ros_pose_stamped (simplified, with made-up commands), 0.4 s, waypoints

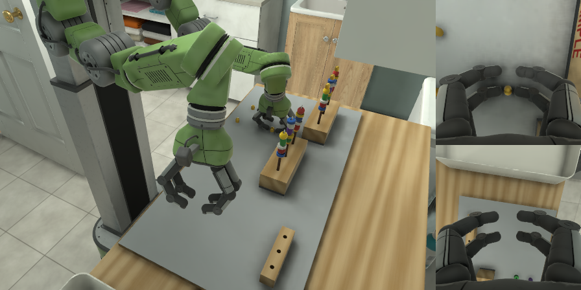R 513 -386 208, 6 -33 -94, -98 -18 0, 24, tips 18 -21 130, 18 20 131, -18 20 130, -18 -20 130. L 479 144 16, 0 29 -96, 100 0 0, 19, tips 18 17 131, 18 -17 131, -18 -17 130, -18 17 131. Base. Camera 713 -689 649, -36 68 -64, 88 47 0
right_pose: {position: {x: 0.5127, y: -0.3863, z: 0.2082}, orientation: {x: 0.755, y: -0.632, z: 0.132, w: 0.111}}
right_gripper: {position: 0.0244}
right_thumb: {thumb_x: 0.0183, thumb_y: -0.0206, thumb_z: 0.1302}
right_index: {index_x: 0.0184, index_y: 0.0199, index_z: 0.1305}
right_middle: {middle_x: -0.0184, middle_y: 0.0199, middle_z: 0.1305}
right_ring: {ring_x: -0.0184, ring_y: -0.0202, ring_z: 0.1303}
left_pose: {position: {x: 0.4789, y: 0.1443, z: 0.0163}, orientation: {x: -0.700, y: -0.699, z: -0.105, w: 0.104}}
left_gripper: {position: 0.0186}
left_thumb: {thumb_x: 0.0184, thumb_y: 0.0175, thumb_z: 0.1306}
left_index: {index_x: 0.0184, index_y: -0.0172, index_z: 0.1308}
left_middle: {middle_x: -0.0184, middle_y: -0.0174, middle_z: 0.1303}
left_ring: {ring_x: -0.0184, ring_y: 0.0174, ring_z: 0.1306}
base: {forward: 0.0000, left: 0.0000, turn_left: 0.000}

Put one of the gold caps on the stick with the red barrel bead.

right_pose: {position: {x: 0.5126, y: -0.3864, z: 0.2081}, orientation: {x: 0.755, y: -0.632, z: 0.131, w: 0.111}}
right_thumb: {thumb_x: 0.0183, thumb_y: -0.0207, thumb_z: 0.1303}
right_index: {index_x: 0.0184, index_y: 0.0200, index_z: 0.1305}
right_middle: {middle_x: -0.0184, middle_y: 0.0199, middle_z: 0.1299}
right_ring: {ring_x: -0.0184, ring_y: -0.0203, ring_z: 0.1297}
left_pose: {position: {x: 0.4787, y: 0.1446, z: 0.0156}, orientation: {x: -0.700, y: -0.699, z: -0.105, w: 0.104}}
left_gripper: {position: 0.0099}
left_thumb: {thumb_x: 0.0184, thumb_y: 0.0125, thumb_z: 0.1306}
left_index: {index_x: 0.0184, index_y: -0.0122, index_z: 0.1308}
left_middle: {middle_x: -0.0184, middle_y: -0.0124, middle_z: 0.1303}
left_ring: {ring_x: -0.0184, ring_y: 0.0124, ring_z: 0.1305}
base: {forward: -0.0001, left: 0.0001, turn_left: 0.000}
